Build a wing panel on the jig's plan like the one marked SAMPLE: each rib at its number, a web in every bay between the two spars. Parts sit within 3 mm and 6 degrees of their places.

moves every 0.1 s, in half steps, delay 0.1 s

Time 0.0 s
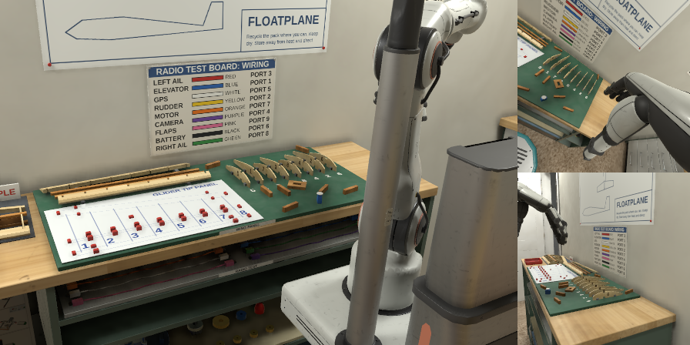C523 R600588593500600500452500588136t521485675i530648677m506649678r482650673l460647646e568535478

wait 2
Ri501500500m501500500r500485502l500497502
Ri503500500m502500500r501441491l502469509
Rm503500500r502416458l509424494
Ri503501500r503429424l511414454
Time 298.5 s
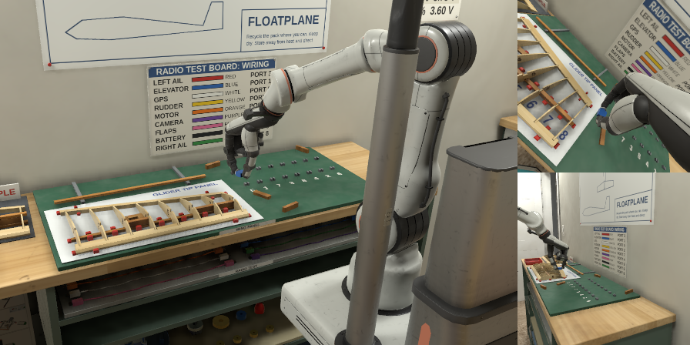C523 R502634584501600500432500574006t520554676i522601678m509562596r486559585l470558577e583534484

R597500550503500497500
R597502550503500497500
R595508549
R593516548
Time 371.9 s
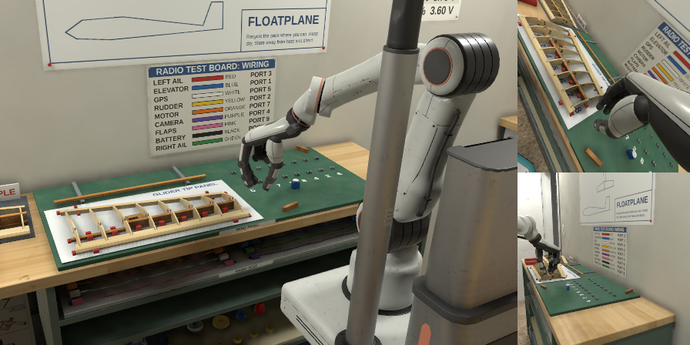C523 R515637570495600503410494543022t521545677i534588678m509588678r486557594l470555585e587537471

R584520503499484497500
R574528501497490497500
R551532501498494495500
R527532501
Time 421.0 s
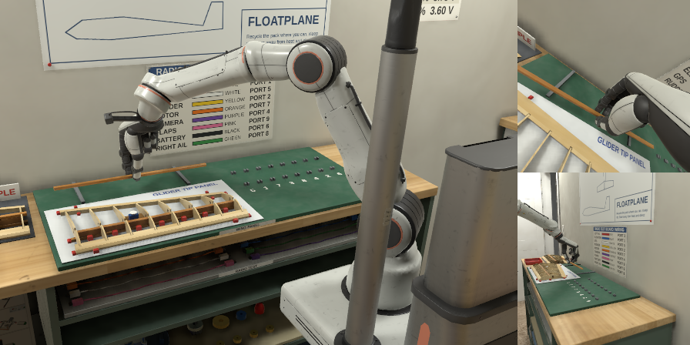C523 R425635580498600503452496588005t521552677i534579678m509580678r486560580l469559573e538544511

R552484415
R553494413499504496500
R553500411
R553502411499504496500
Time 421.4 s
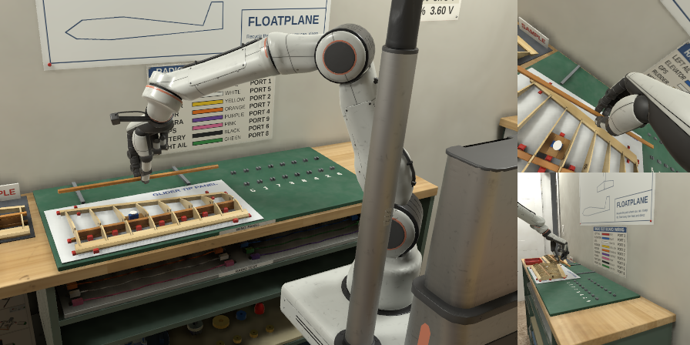C523 R434633563499600504454496589005t521552677i534579678m509580678r486560580l469559573e550538502

R552510415
R547518421
R537524443497502497500
R523526466
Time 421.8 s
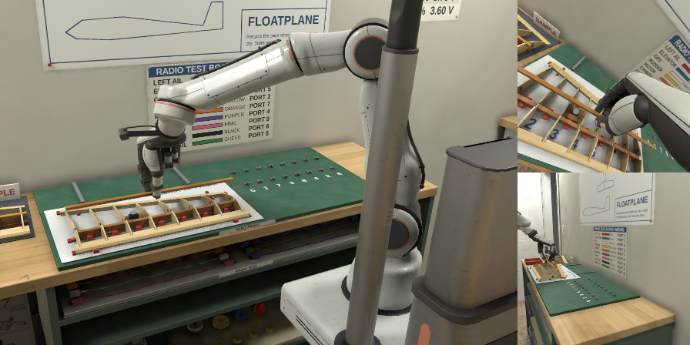C523 R445636545500600505456495590005t521552677i534578678m509580678r486560580l469559573e559535497

R512522485
hold
hold
hold
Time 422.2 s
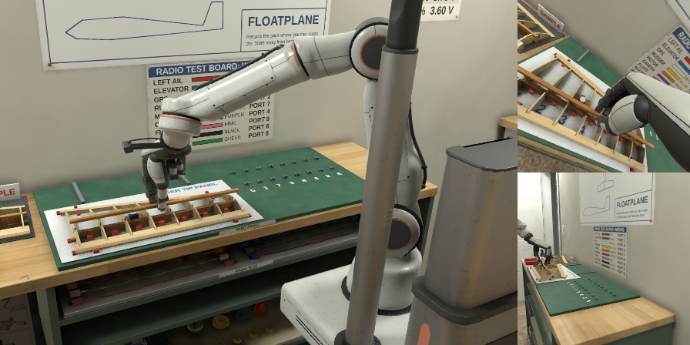C523 R446639543501600504456496590005t521552677i534578678m509580678r486560580l469559573e559535497

hold
R503502499
R503506499
R501510498
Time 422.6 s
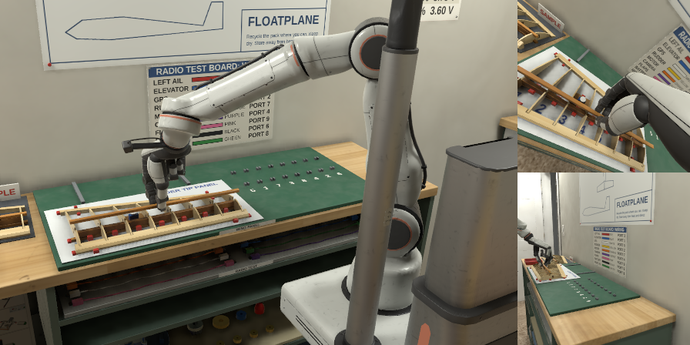C523 R446640543501600504456497590005t521552677i534578678m509580678r486560580l469559573e559535497

R501510498
R503510499
R503508499t502508498i499496499m499495498r500502499
R502508501
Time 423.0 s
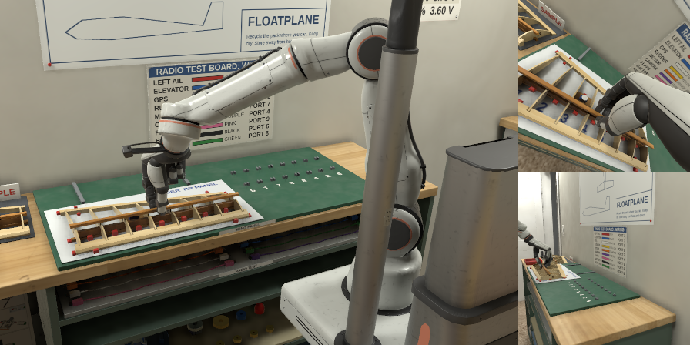C523 R446642542501600504456497590006t521552677i534579678m509580678r486560580l469559573e558535497

R502510501
R502510501
R502510501
hold
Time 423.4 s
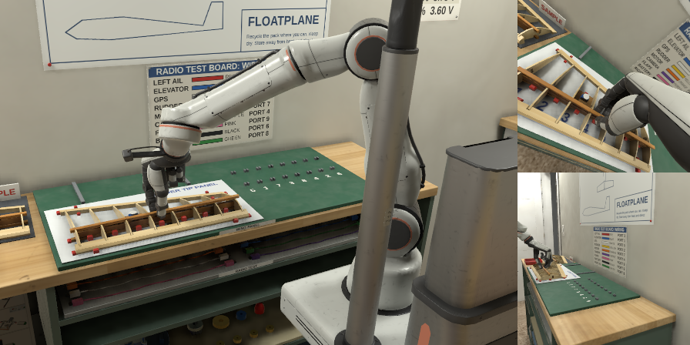C523 R446644542501600504456497590006t522552677i534578679m509579678r486561579l469559573e556535497

hold
hold
hold
Rt501505499i499497499m500498499
R503496499t500501500i500499500m500499500
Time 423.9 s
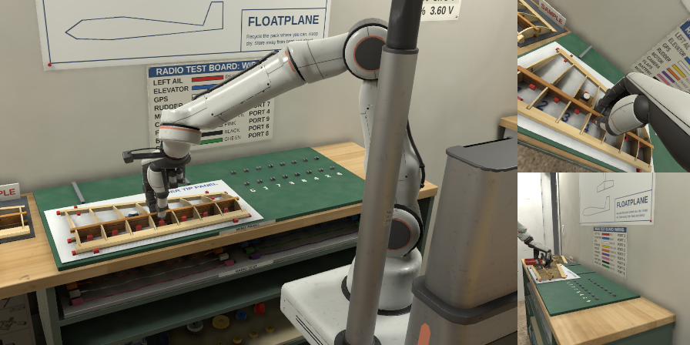C523 R446645542501600504456497590006t522552677i534578679m509579678r486561579l469559573e556535497

R503494499t500499500i500501500m500501500
R502492501t500499500i500502500m500502500
R502490501t500498500i500503500m500502500
R502484501t500498500i500503500m500503500
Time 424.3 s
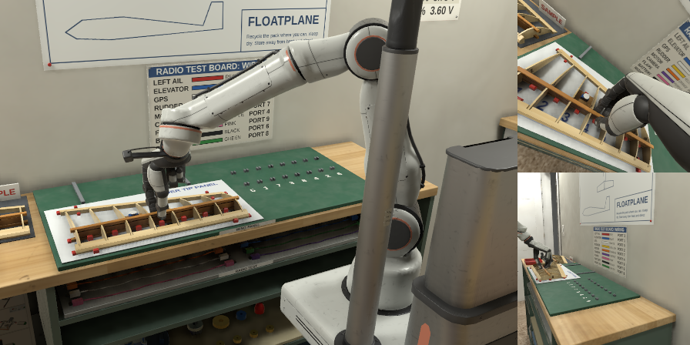C523 R446644542501600504456497590009t521550677i534580679m509581678r486561579l469559573e557535497

R502468501t500496500i500506500m500505500r500498503l500499502
R502450501t500498500r500499505l501496504
R503430499500498500500r500497510l501497507
R506414496i500501500l501499504
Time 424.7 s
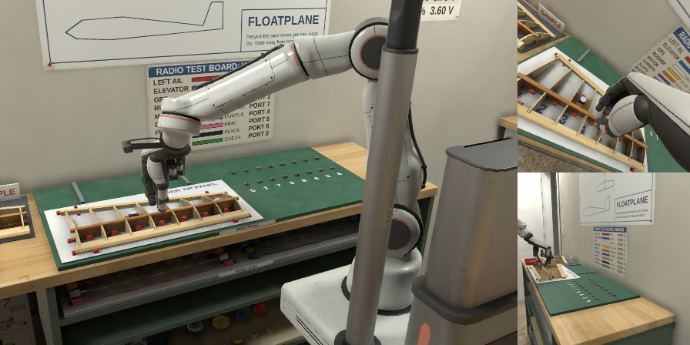C523 R446635542501600504456497590018t521547677i534586679m509586678r486560583l469556576e561534496

R511404487502498501500t500501499r499500505l501500503
R519408477499496502500i500499499r500500503l500500502
R533422461499496502500r500500503l500500502
R545446446500496500500r500499504l500500502
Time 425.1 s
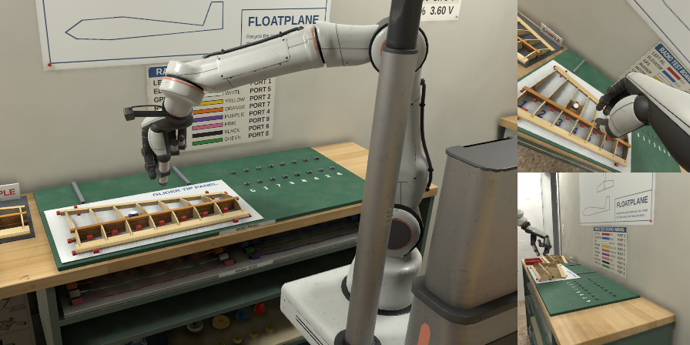C523 R451614537499600504454496589017t521548676i534585678m509586678r486558591l469556581e572533494

R551478435500496500500r500499502l501500502
R553504436r500499501l501500503
R540522455
R521524476
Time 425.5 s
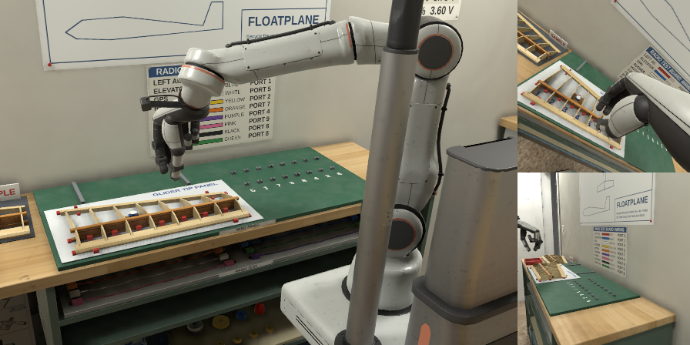C523 R460612525497600505452494588017t521548676i534585678m509586678r486557593l470556583e584533493

R510518491
R503506497498500499500
R502500501
hold
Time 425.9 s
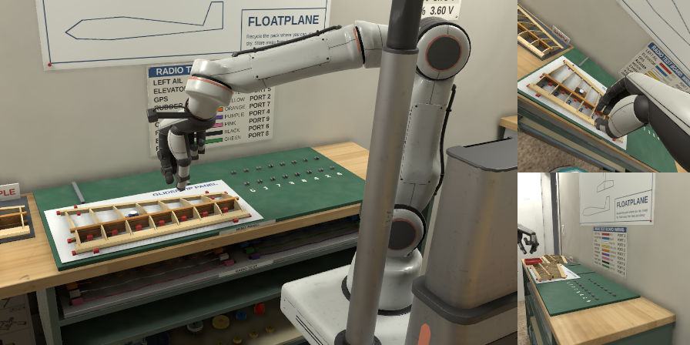C523 R461615523498600505452495588017t521548676i534585678m509586678r486557594l470556584e584533493

hold
hold
hold
hold
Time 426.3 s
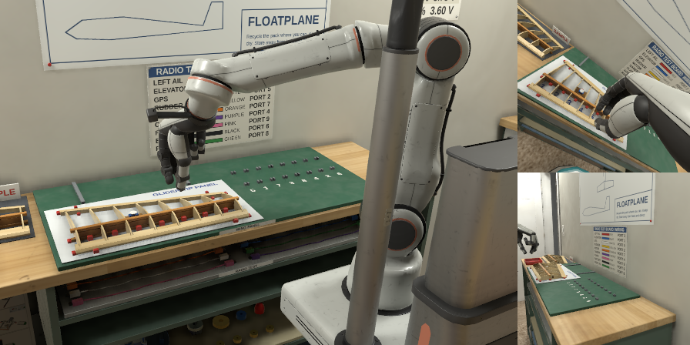C523 R461615523498600504452495588017t521548676i534585678m509586678r486557594l470556584e584533493

hold
hold
hold
hold
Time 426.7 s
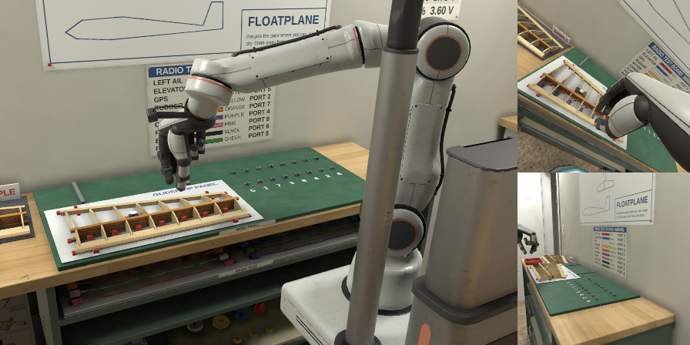C523 R461615523498600504452495588017t521548676i534585678m509586678r486557594l470556584e584533493

done
